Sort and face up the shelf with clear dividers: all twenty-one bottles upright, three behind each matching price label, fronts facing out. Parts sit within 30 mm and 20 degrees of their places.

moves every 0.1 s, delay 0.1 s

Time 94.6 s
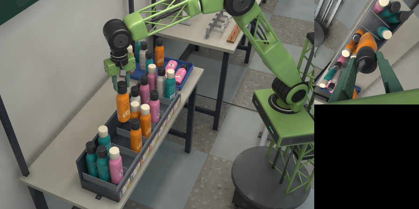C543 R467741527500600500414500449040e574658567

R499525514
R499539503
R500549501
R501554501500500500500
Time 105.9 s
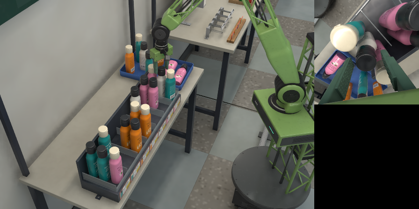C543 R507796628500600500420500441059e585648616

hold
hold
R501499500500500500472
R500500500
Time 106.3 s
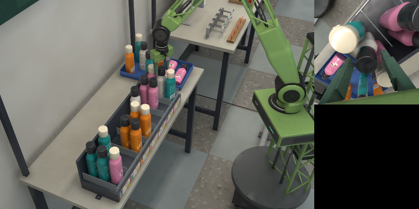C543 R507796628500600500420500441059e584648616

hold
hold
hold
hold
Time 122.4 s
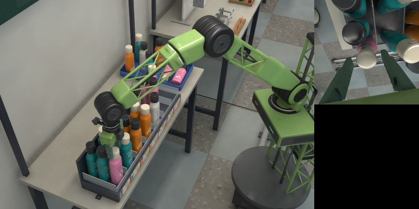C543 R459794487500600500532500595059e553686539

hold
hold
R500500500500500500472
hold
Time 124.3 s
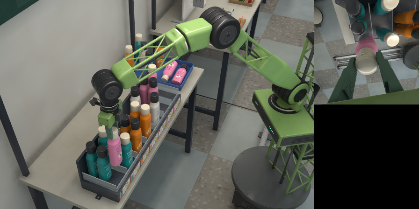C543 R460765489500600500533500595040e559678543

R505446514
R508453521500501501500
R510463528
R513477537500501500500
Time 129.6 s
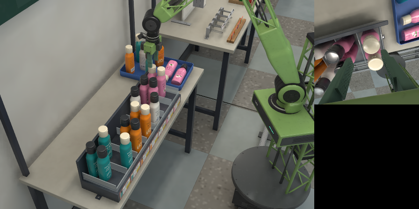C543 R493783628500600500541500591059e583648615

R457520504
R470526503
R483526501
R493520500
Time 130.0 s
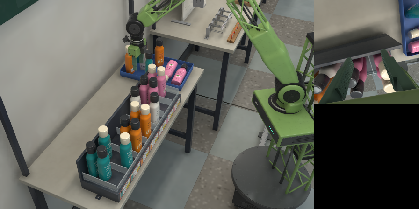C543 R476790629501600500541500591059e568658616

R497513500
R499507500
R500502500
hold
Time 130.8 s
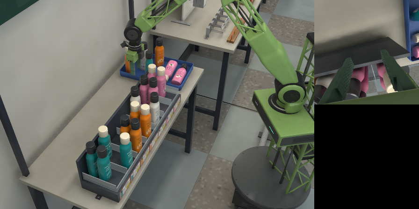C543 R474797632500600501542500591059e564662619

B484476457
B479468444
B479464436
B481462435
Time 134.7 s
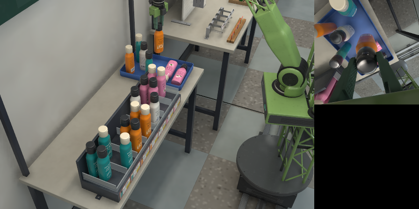C543 R503780718501600500566500575039e591656676

R489450477500497500500
R486454472500497500500
R484457468500497501500
R483462462500497501500
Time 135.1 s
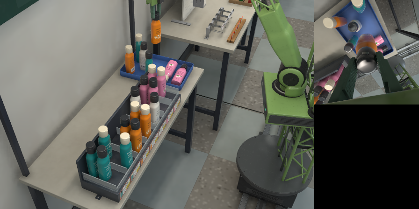C543 R498758708501600500563500578039e597651668

R480468459500497500500
R478476455500497500500
R477483453500497500500
R477489451500497500500
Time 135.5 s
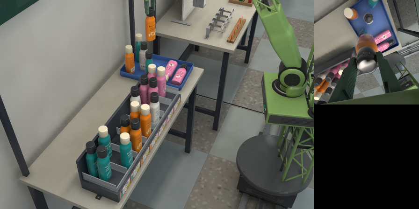C543 R489744688500600500559500581039e595649657

R476494450500497500500
R477498449500497500500
R476499449500497501500
R476500449
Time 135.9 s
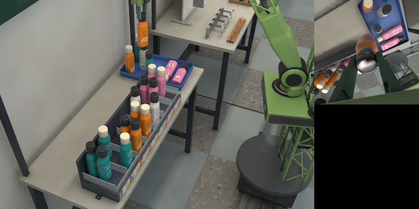C543 R480741668500600500556500583039e591651650

R476499449500497500500
R477499449500497500500
R476500450500497500500
R476499450500497500500
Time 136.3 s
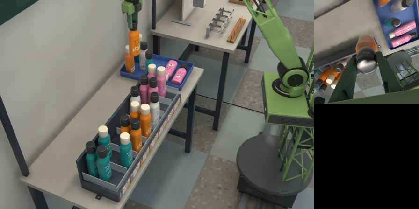C543 R470742646500600500552500585039e583655640

R476499450499497500500
R476499449499497501500
R477499449500497501500
R476500449500498500500
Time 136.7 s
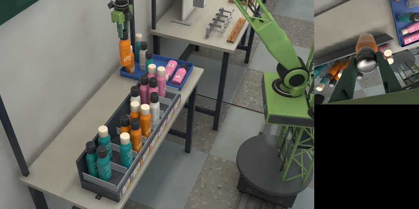C543 R459741622500600500548500588039e572664627

R476500450500498500500
R476500450500498500500
R478499451
R480500457
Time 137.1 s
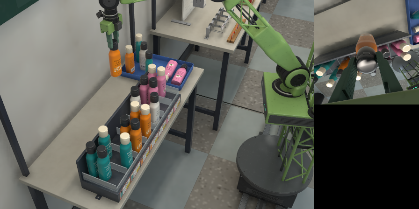C543 R450741602500600500546500589039e564672618

R483499465
R489498476
R493500486
R498499494
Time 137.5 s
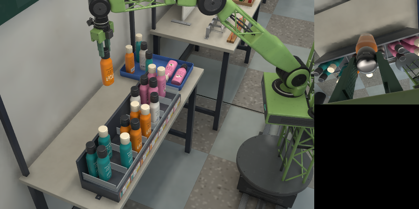C543 R442742586500600500546500589039e555682609

R499499498500499500500
R500499500
hold
B500500502
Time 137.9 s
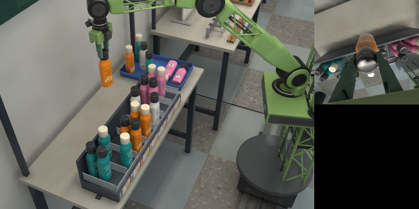C543 R442742585500600500545500589039e555682608

B500500511
B500500528
B500500545
B500500552
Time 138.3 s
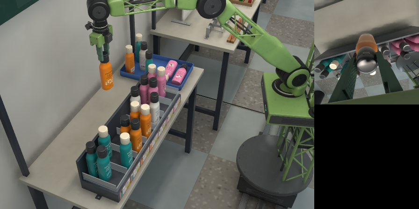C543 R445742571500600500540500592039e557682598

B500500547
B500500533
hold
hold
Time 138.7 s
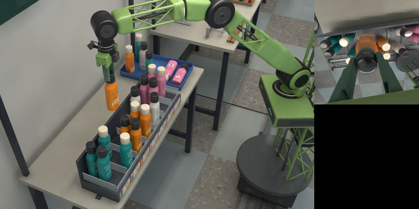C543 R454742542500600501529499596039e561682584

hold
hold
hold
hold
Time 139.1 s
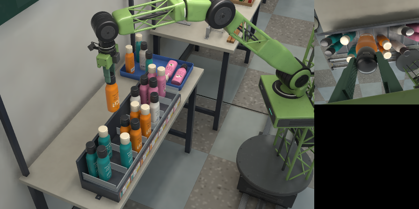C543 R454742542500600500529500596039e561682584

R500500500
R500505499
R501513499
R501526498
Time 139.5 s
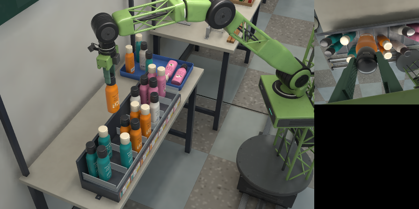C543 R454744542500600500529500596039e561682584

R501537498
R500546499
R501548500
R501549501
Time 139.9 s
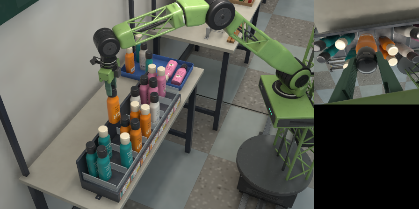C543 R454764541500600500529500596039e560684583

R500549500
R500549500
R501547500
R501540500
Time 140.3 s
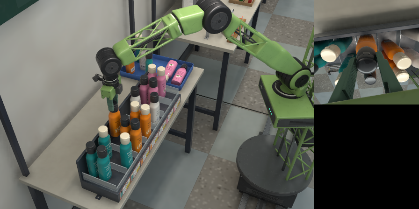C543 R454786541500600500529500596039e557688582

R500531500
R500520500
R500512500
hold
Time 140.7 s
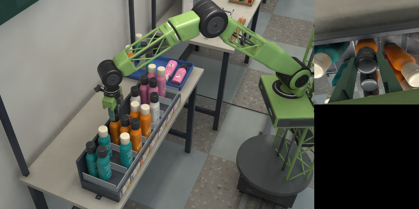C543 R454796541500600500529500596039e554691581

hold
R500499501
hold
hold
hold
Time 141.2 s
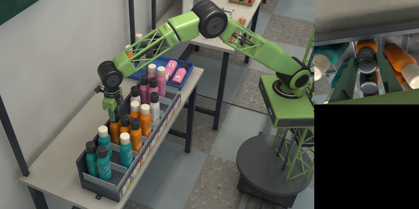C543 R454796541500600500529500596039e554691581

R501500500500500500519
hold
hold
hold
hold
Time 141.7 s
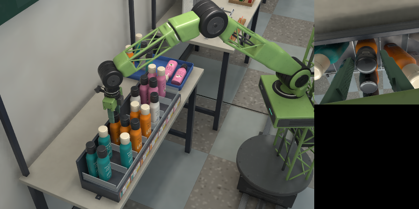C543 R454796541500600500529500596058e554691581

hold
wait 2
R500492500
R500484500
R500476501
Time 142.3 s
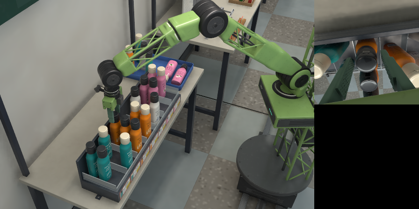C543 R454794541500600500529500596058e555691581

R500474505
R500478519
R502485535500499500500
R502492548500497500500
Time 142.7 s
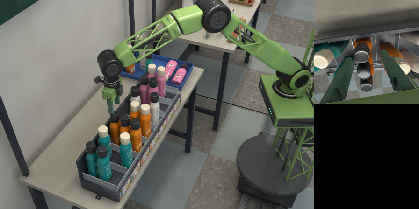C543 R454785547500600500528500596058e557687584

R502495554500493500500
R502498556500488500500
R503500556500483500500
R503500556500477500500
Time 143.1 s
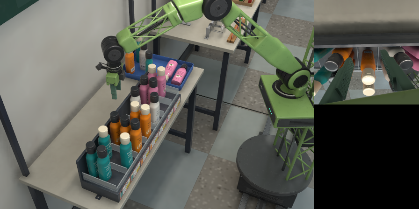C543 R455783570500600500515500599058e559680597

R502499556501473500500
R502500555501471500500
R502500554500470500500
R502499555500470500500
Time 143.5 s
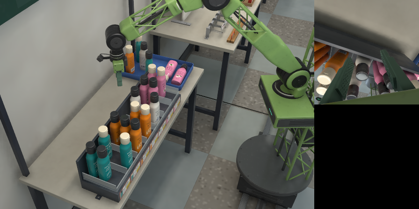C543 R456783594500600500475500597058e561675610

R502500556501470500500
R503500555501469500500
R503500555500469500500
R502500555500470500500
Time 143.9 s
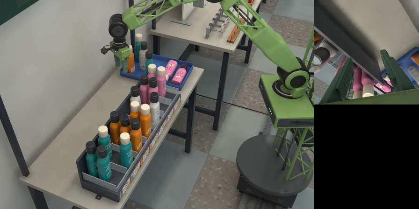C543 R457783618500600500434500576058e562672623

R502499555501470500500
R502500555501470500500
R502501555500470500500
R502501555500470500500
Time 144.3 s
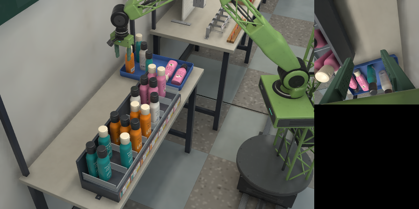C543 R457783642500600500408500540058e563672635

R503500555501469500500
R503502555501469500500
R502504555500470500500
R502506555500471500500
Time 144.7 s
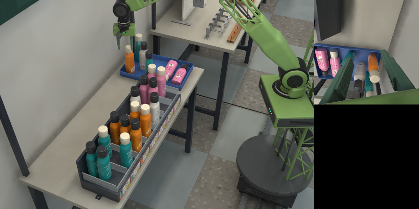C543 R458784665500600500400500495058e563673648

R502509555501473500500
R502513553501477500500
R502517550500483500500
R502521541500489500500
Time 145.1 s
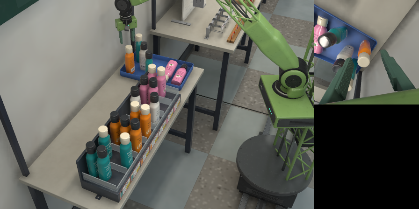C543 R459788689500600500409500459058e561677661

R501523529500494500500
R500520516501497500500
R501513507
R501507501
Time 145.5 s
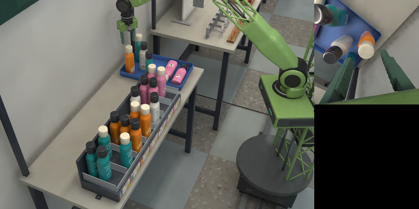C543 R459797700500600500413500451058e558682669

hold
hold
R500499500
R500501500
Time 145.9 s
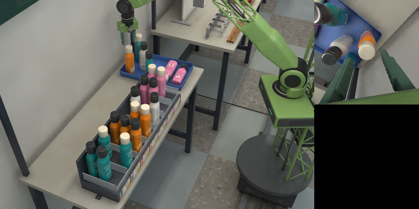C543 R459798700500600500413500451058e558682669

R500506500
R500513500
R500522500
R500527500
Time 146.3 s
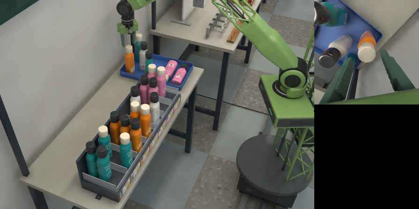C543 R459802700500600500413500451058e557683670

R500522500
R500514500
R500506500
hold
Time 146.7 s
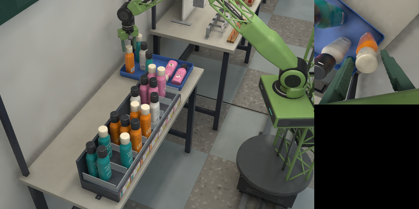C543 R459810700500600500413500451058e554687670

R500500500
R500499500499500500472
R500500500
R500500500500500500500
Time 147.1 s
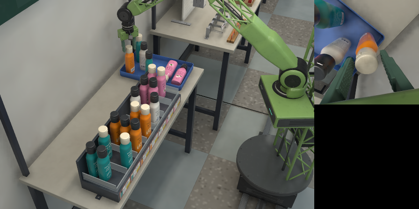C543 R459810700500600499413500451045e554687671

hold
hold
hold
hold
hold
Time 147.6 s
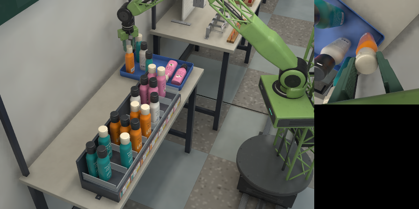C543 R459810700500600500413500451039e554687671

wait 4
R500491500
R500481500
R501466499500501500500
R500454498500503500500
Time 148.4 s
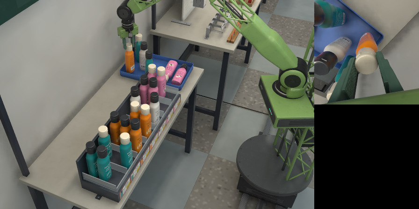C543 R459805700500600500413500451039e555686670

R500446495500508500500
R500444491500513501500
R500445487500518501500
R501445484500523500500
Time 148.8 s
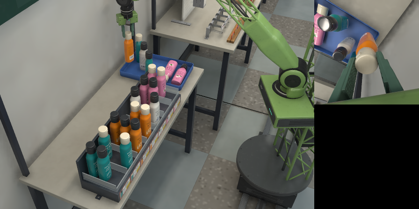C543 R459783697500600500407500464039e562678667

R501448479500527500500
R500452475500530500500
R500454470500532500500
R501458465500533500500
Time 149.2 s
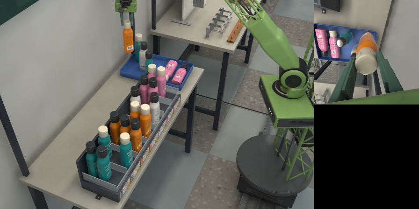C543 R460761687500600500400500506039e568670661

R501463459500532500500
R501468455500532500500
R500476452500532500500
R501481449500532500500
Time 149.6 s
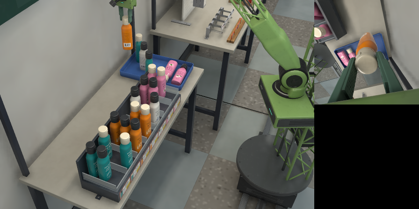C543 R460745667500600500418500557039e573664649

R502487447500532500500
R501494446500533500500
R502497445500533500500
R502498445500532500500
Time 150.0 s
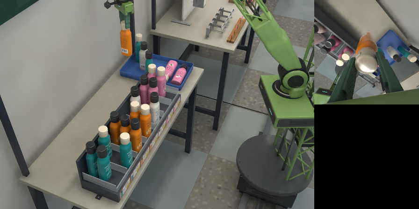C543 R461742646500600500449500586039e575661640

R502499445500532500500
R502500445500532500500
R502499445500532500500
R501499446499532500500
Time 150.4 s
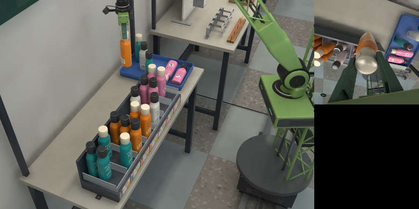C543 R462742622500600501494499600039e576660628

R501499446499533501500
R502499446500533501500
R502499445500532500500
R501499445500531499500
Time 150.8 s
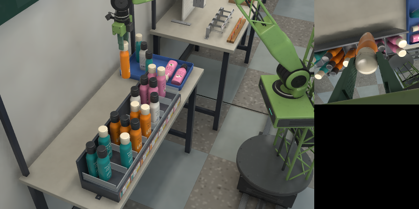C543 R463742596500600501547500588039e576661614

R501500445500528500500
R502502446500524501500
R502514453499519500500
R501529462499514500500
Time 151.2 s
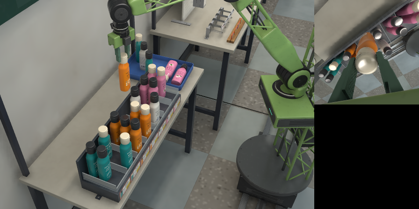C543 R464743575500600501573500568039e575663605

R500543473500508500500
R502548481500504500500
R500553490
R500555496500501499500
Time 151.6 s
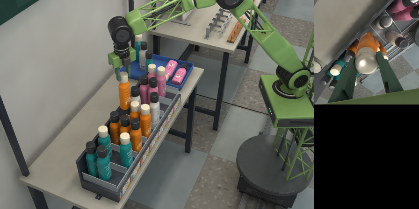C543 R465762564500600500581500559039e572668598

R501554499
R501553500500500500500
R500546500
R500536500
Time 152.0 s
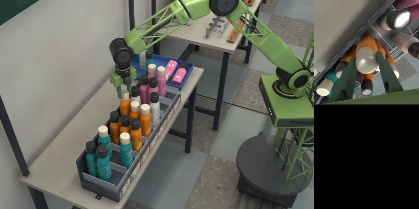C543 R465788564500600500581500559040e564675595

R500526500
R500515500
hold
hold
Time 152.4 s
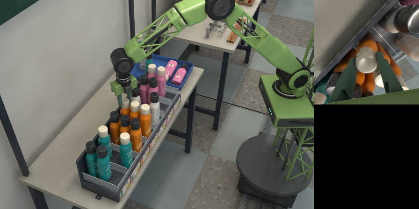C543 R465796564500600500581500559039e562678594

hold
hold
R500501500500500500519
hold
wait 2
